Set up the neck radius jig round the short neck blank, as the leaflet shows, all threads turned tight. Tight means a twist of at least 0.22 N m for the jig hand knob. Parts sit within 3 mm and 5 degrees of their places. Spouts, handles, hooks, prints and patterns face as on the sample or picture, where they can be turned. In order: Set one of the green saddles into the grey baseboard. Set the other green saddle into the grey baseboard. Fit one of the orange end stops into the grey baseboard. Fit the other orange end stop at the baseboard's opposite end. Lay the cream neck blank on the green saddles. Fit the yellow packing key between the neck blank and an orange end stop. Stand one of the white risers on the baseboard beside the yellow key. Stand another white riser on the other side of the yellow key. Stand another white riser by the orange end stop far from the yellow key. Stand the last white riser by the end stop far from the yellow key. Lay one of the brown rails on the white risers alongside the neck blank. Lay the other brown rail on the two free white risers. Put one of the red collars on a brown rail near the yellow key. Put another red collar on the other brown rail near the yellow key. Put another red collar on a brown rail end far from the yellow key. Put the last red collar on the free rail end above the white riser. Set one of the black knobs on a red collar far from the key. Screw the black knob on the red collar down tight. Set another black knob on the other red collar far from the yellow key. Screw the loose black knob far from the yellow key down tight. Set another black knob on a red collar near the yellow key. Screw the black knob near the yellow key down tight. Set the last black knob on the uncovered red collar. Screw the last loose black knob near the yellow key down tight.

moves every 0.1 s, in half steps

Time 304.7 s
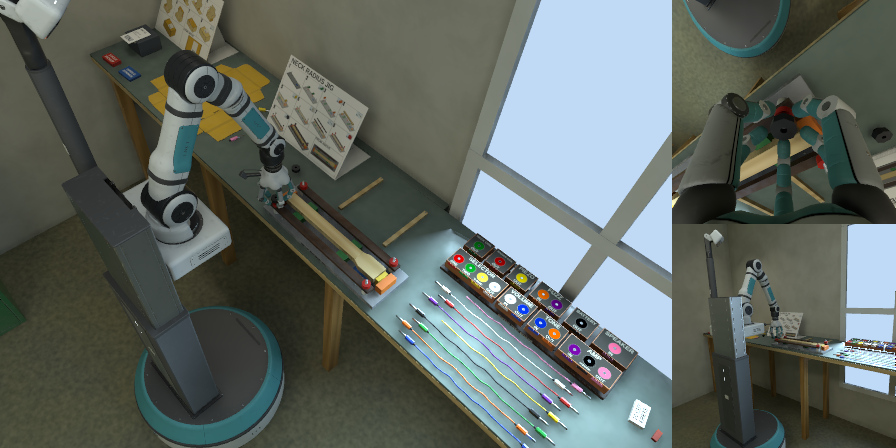C550 R460834551500600500568500573043t500470646i528491646m517524646r482524646l471491647e422685512

R499500496500400500500
R499498496500400500500
R502498498500400500500
R502498498500398500500
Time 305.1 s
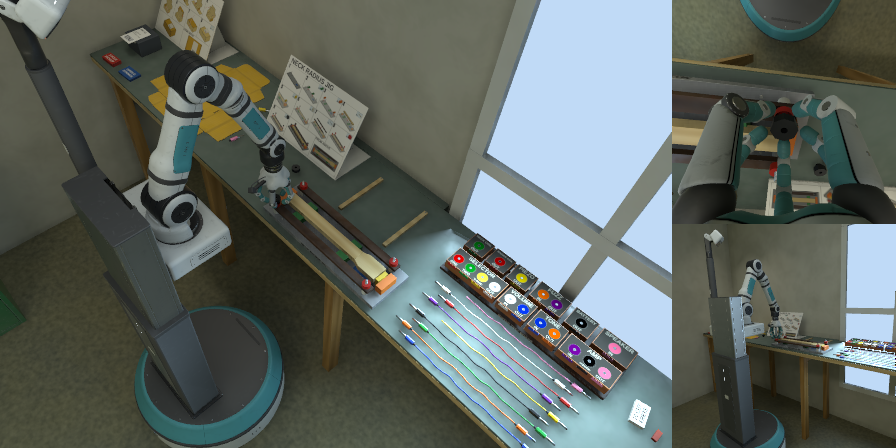C550 R460834551500600500507500600043t500470646i528491646m517524646r482524646l471491647e422685512

R500498498500398500500
R500498498500400500500
R500498498500400500500
R499498496500406500500
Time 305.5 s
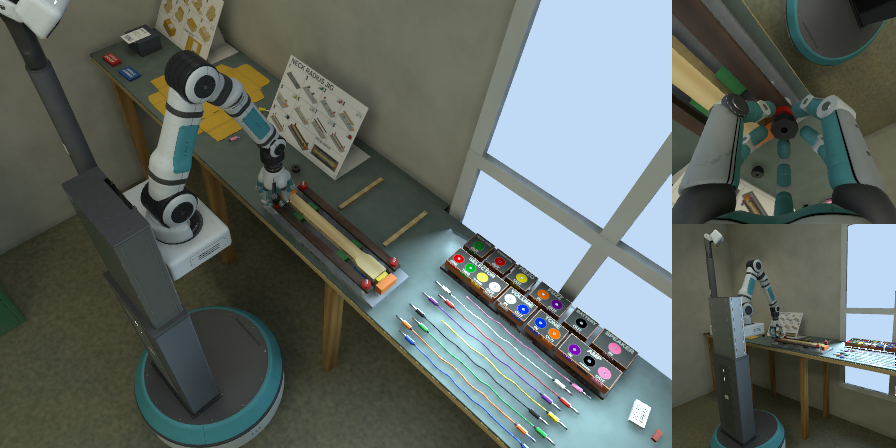C550 R460834551500600500429500570043t500470646i528491646m517524646r482524646l471491647e423685512

R499498496500442500500
R500500498500480500500
hold
R500498498
Rt500501500i499500500m499499500r501499500l502500500
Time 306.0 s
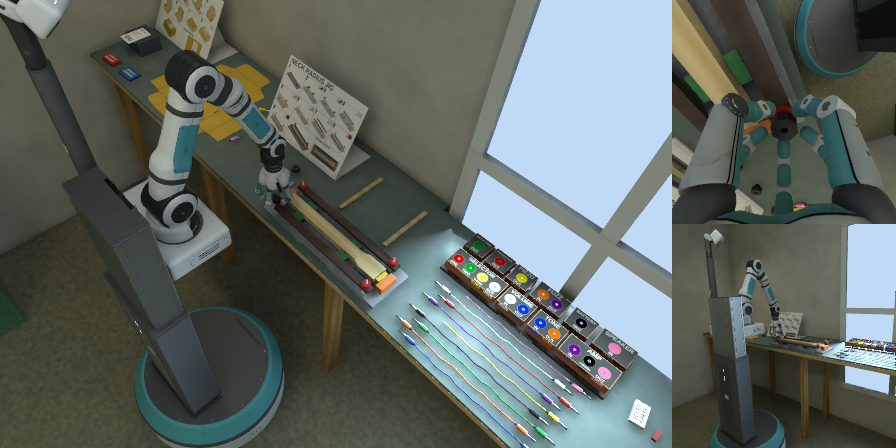C550 R460834551500600500418500557043t500470646i528491646m517524646r482524646l471491647e423685512

Rt500504500i496501500m497496500r503496500l505501500
R499498496500502500500
Rt500504500i496501500m497496500r503496500l505502500
R500498498500502500500t500504500i496501500m497496500r503496500l505502500
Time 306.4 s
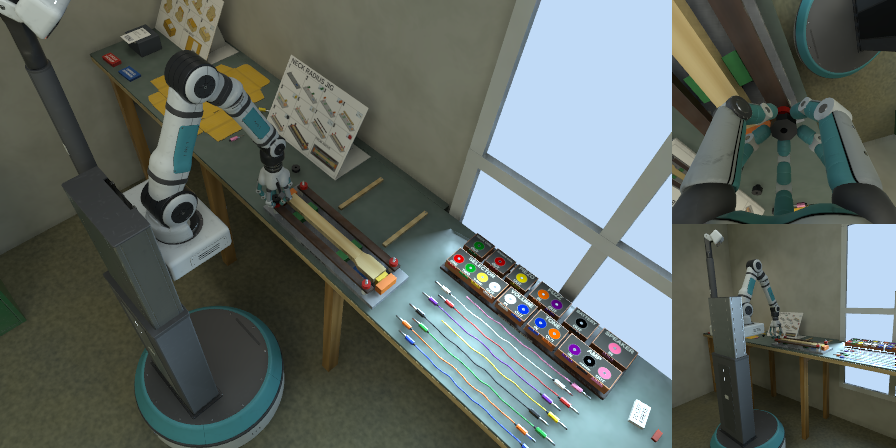C550 R460834551500600500418500557034t500474646i524492646m515520646r485520647l476492647e422685512

Rt500504500i496501500
R500500498500508500500t500501500i498500499m499498499r501498499l503501499
R500500498500544500500t500505497i492503496m494492495r506492495l509503495
R500500498500582500500t500511494i484505491m489485490r510485490l518506490
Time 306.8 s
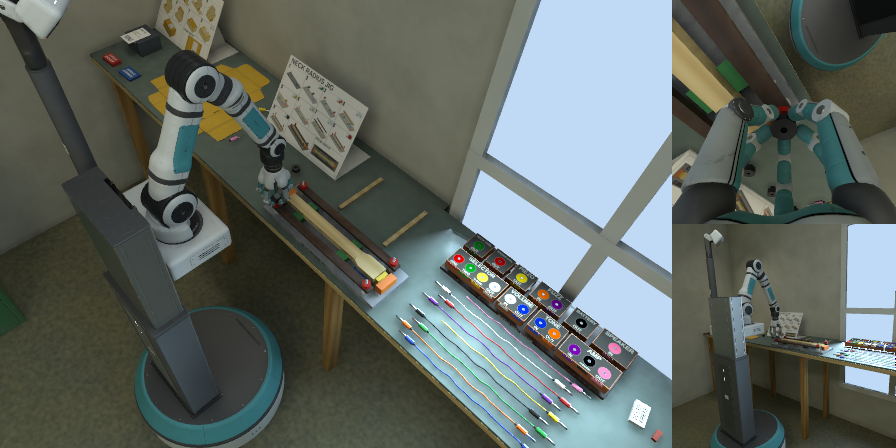C550 R460834551500600499434500575029t500477646i521493646m514518646r487518646l479493646e423685513

R499498496500598500500t500515492i480507488m486482487r513482487l522507487
R499498496502600500500
R499496496502602500500r511482488l521506487
R499496496500602500500i482508489
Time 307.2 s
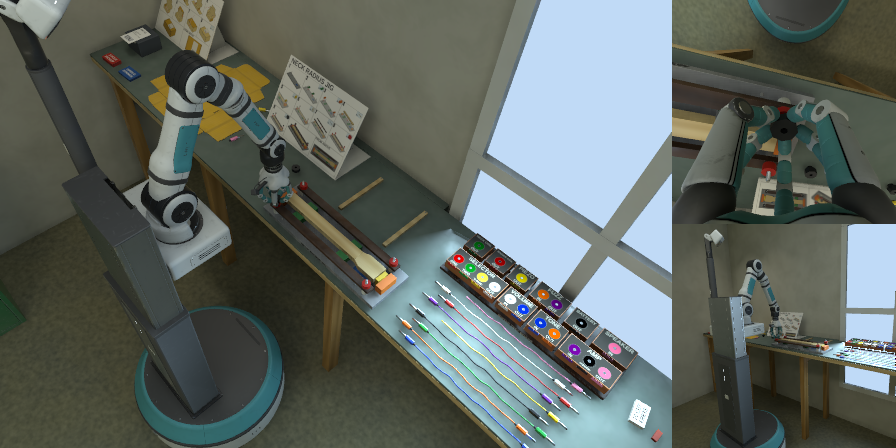C550 R460835551500600500505500600027t500478645i520493645m513517645r488518645l480494646e423685512

R500496498500600500500
R500496498500600500500
R500496498500602500500
R500496498500602500500
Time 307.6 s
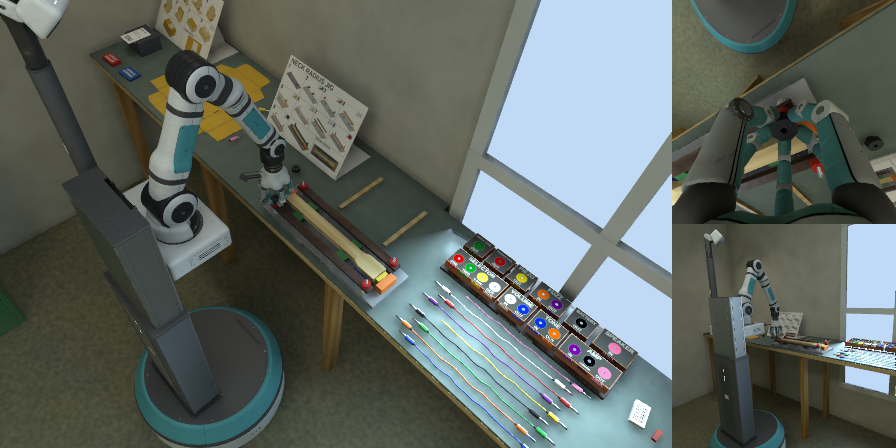C550 R460835551500600500574500568027t500478645i520493645m513517645r488517645l480494646e423685513

R500496498500600500500
R500496498500600500500
R500496498500602500500
R500496498500602500500
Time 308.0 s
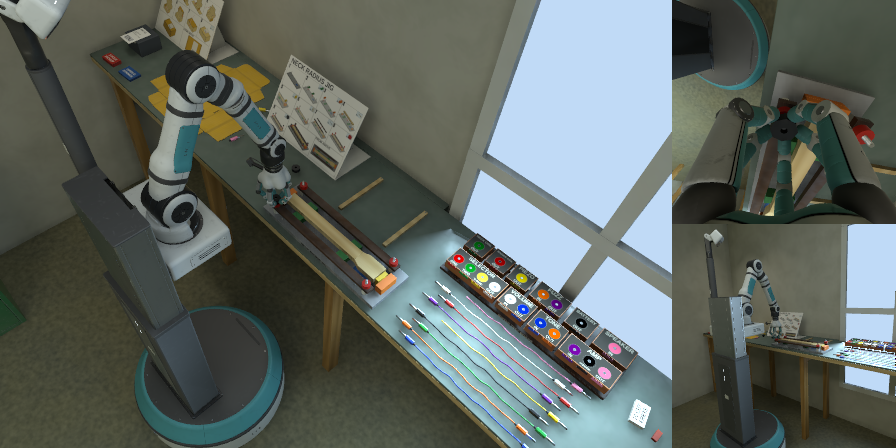C550 R460835551500600500600500506027t500478645i520493645m513517645r488517645l480494646e423685513

R500496498502600500500
R500496498502600500500r510482489
R500496498500600500500
R500496498500602500500
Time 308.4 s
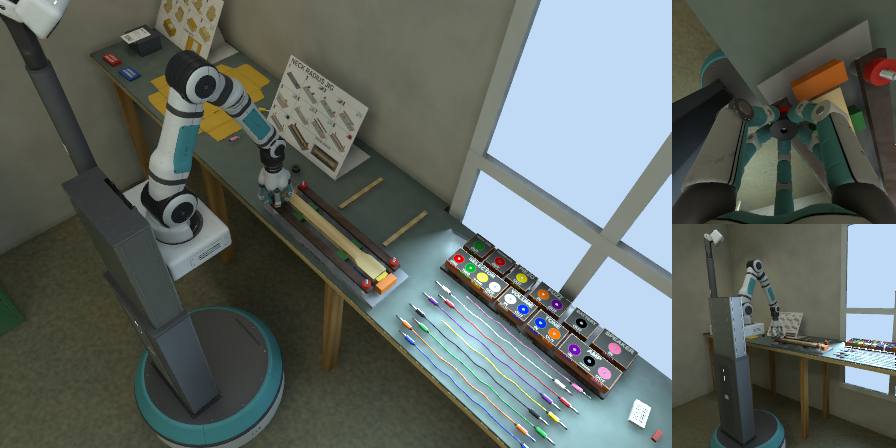C550 R460835551500600500569500428027t500478645i520493645m512517645r488517645l480493646e423685513

R500496498500602500500
R500496498500600500500
R500496498500600500500
R500496498500602500500
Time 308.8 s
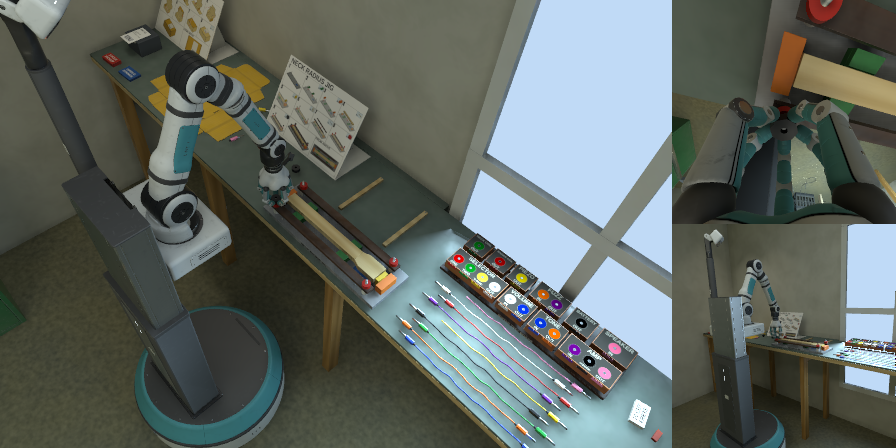C550 R460835551500600500499500400027t500478645i520493645m512517645r488517645l480493646e423685513

R500496498500602500500
R500496498500594500500
R500496498500558500500
hold
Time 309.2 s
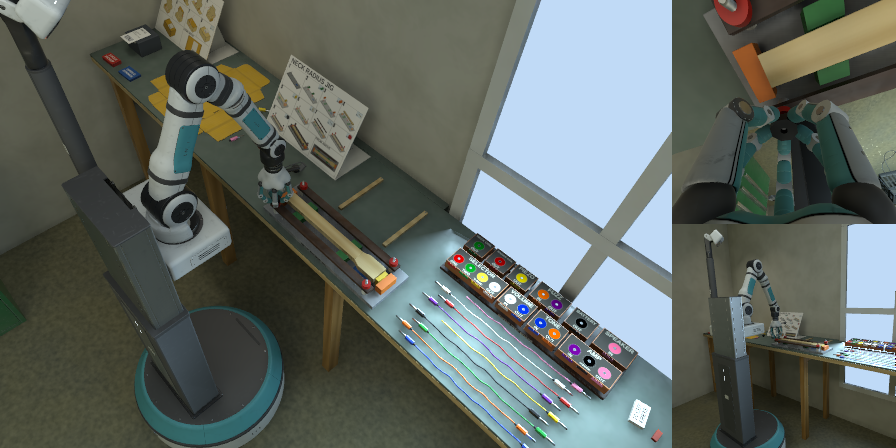C550 R460835551500600500447500415027t500478645i520493645m512517645r488517645l480493646e423685513

Rt500512494i485506492m490485491r507484491l517505490
Rt500509495i488505494m492488493r505487493l514504492
Rt500507497i491504496m494491495r504490495l511503495
Rt500502498i497501498m498497498r502497498l504501498
Rt500500499i500500499m500500499r501500500l500501500
R500496498t500499500i501500500m500500499r500501500l500500499
R500496498500496500500m500500499l500500499
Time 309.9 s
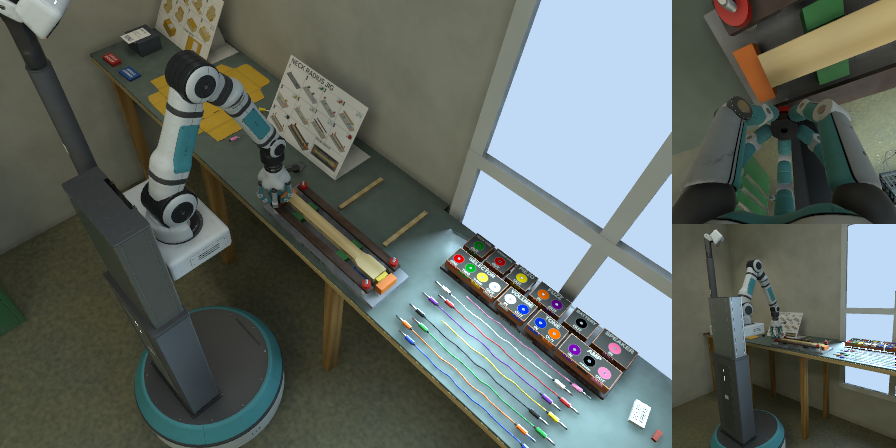C550 R460834551500600500447500415031t500476645i522493645m514519646r487519646l479493646e423685513

R499498496500482500500t500499500m500500499r499500499l499500499
R499500496500464500500t500497500i502499500m501502500r498502500l497499500
R500500498500436500500i503498499m502502500r498503499l496499500
R500500498500412500500m503502500
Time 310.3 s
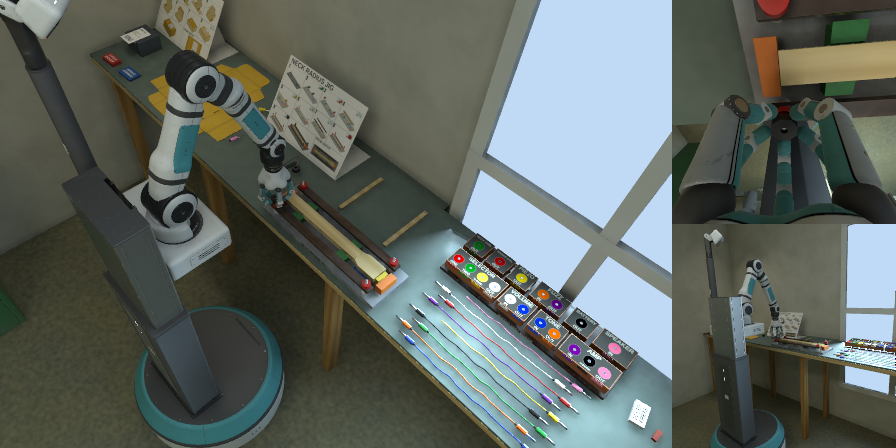C550 R460835551500600500483500402036t500473645i524492645m515521645r485521645l476492646e423685513

R499500496500402500500i503499500m502502500r498502500l497499500
R499500496500398500500t500498501i503499501m502502501r498502501l497499501
R500498498500398500500m501502501
R500498498500398500500t500498501i502499501m501502501r499502501
